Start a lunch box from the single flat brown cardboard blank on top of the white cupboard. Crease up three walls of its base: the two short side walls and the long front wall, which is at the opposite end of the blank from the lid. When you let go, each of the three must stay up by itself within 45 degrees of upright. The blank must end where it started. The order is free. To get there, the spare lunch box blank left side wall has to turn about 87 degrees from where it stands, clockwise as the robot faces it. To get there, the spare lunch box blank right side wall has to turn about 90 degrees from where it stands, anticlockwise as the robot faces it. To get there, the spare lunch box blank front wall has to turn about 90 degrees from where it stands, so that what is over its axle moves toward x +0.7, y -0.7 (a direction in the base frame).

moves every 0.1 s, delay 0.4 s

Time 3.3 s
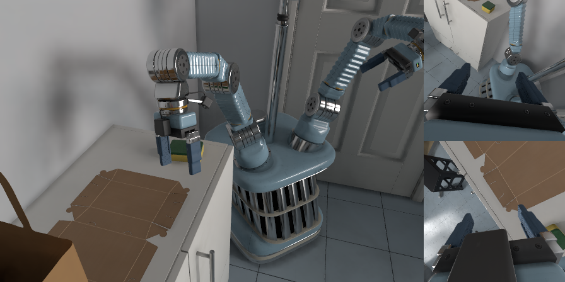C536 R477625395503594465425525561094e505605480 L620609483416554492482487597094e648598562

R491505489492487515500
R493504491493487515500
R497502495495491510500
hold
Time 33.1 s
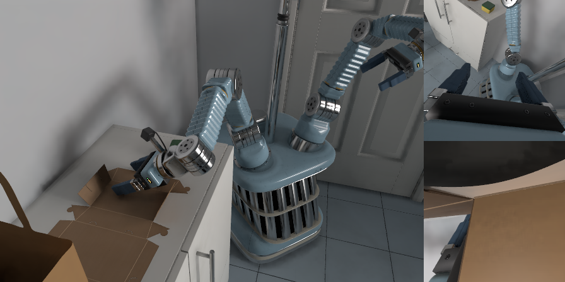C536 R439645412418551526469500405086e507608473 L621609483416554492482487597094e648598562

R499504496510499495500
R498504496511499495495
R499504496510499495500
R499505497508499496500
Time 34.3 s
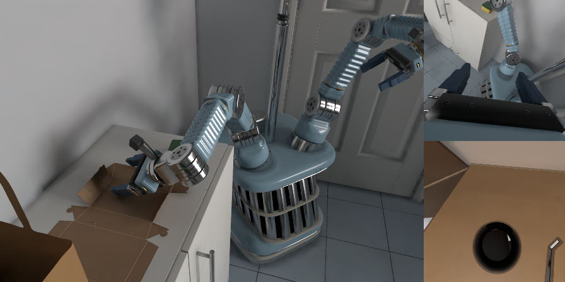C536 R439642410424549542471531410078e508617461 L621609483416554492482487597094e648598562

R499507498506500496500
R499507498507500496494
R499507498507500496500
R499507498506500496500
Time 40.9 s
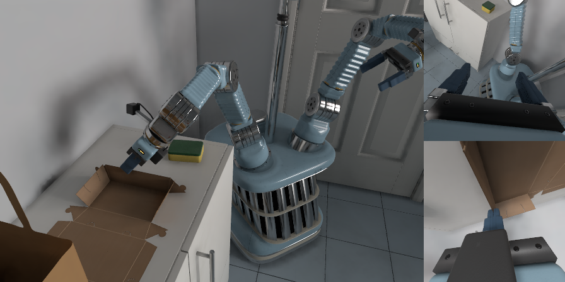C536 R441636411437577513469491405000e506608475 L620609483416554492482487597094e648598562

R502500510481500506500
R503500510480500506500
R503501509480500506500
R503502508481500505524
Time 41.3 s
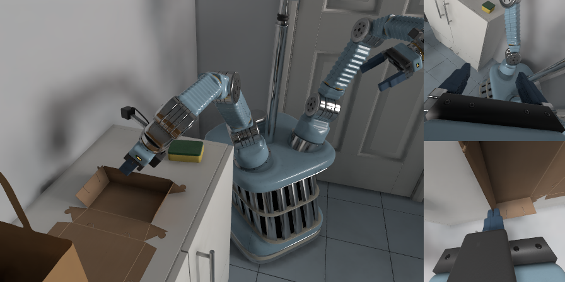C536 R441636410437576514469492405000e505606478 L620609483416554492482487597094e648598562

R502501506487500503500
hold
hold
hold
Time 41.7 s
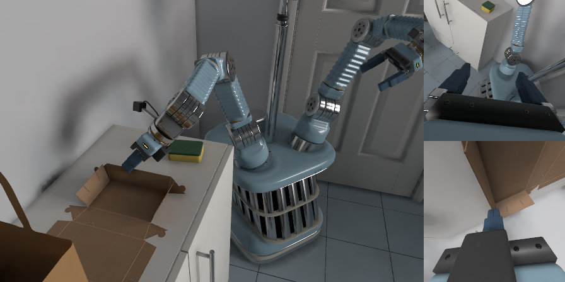C536 R442637413430571495471465411001e501600496 L620609483416554492482487597094e648598562

hold
R501491504500500500516
R502484507500500500538
R503475509503500499500
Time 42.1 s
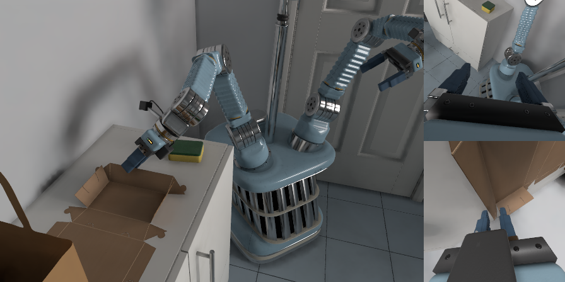C536 R443638414429569489472457414024e501600499 L620609483416554492482487597094e648598562

R503471509505500499540
R504462508505500499539
R505455509505500499500
R507460512509500497500
R509474514514500496500
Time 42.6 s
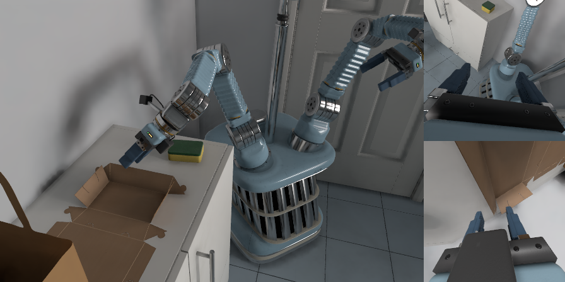C536 R443632417430570490471459413063e501600500 L620609483416554492482487597094e648598562

R511486517518500495500
R512492518519500495500
R511492519519501495500
R510490517518501495500
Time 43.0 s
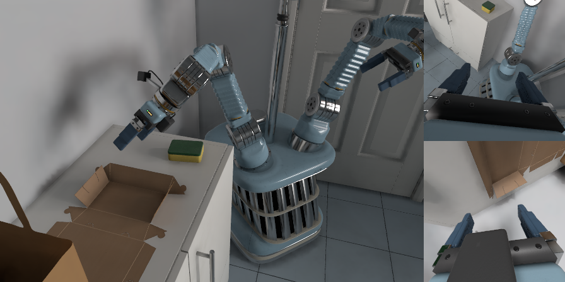C536 R446617420432573497471469410094e503600495 L620609483416554492482487597094e648598562

R507492512513501496500
hold
hold
hold
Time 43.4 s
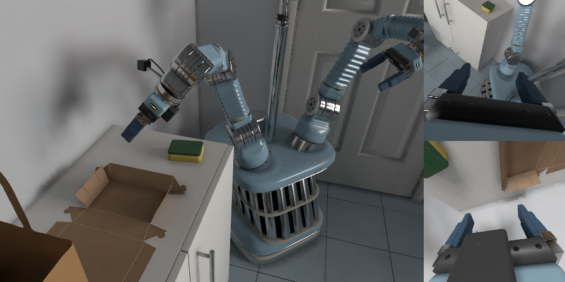C536 R450614426437577515469493405094e505602487 L620609483416554492482487597094e648598562

hold
hold
hold
hold
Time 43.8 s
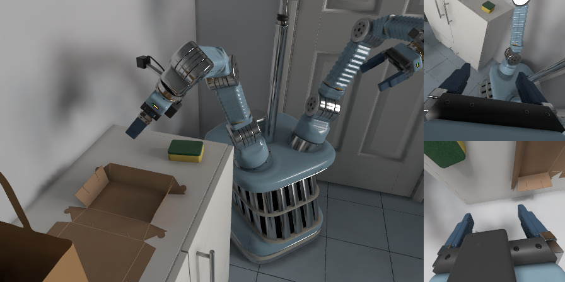C536 R452613428440577522469502405094e506603485 L620609483416554492482487597094e648598562

hold
hold
hold
hold
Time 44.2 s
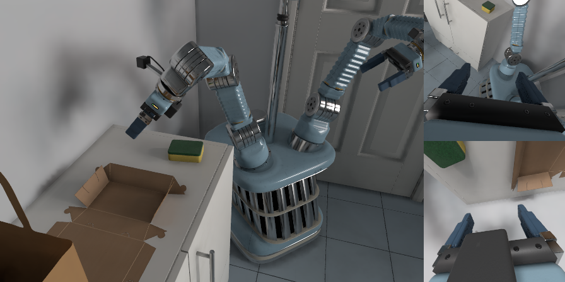C536 R451613428440577522469502405094e506603484 L620609483416554492482487597094e648598562

hold
hold
hold
hold
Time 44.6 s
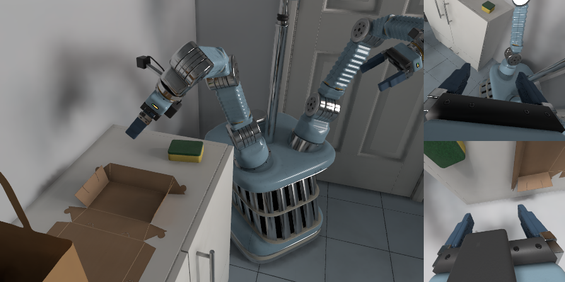C536 R451613428440577522469502405094e506603484 L620609483416554492482487597094e648598562

done
